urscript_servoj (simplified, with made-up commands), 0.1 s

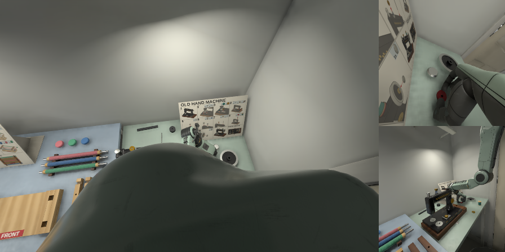R joints 23 0 80 -34 -95 115, 341 -245 0, 1 0 -100, -72 -69 0, 12, tips 22 34 129, 24 77 131, 8 54 76, -14 52 67. Torso joints 821. Base. Camera 90 -23 982, 43 -17 -89, -36 -93 0
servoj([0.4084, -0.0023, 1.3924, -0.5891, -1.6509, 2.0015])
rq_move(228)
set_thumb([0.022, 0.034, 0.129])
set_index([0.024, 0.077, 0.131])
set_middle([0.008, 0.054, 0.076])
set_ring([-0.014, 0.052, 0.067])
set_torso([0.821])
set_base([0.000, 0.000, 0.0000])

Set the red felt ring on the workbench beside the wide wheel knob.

servoj([0.4094, -0.0003, 1.3931, -0.5870, -1.6574, 2.0063])
rq_move(229)
set_thumb([0.022, 0.033, 0.129])
set_index([0.024, 0.077, 0.130])
set_middle([0.008, 0.053, 0.076])
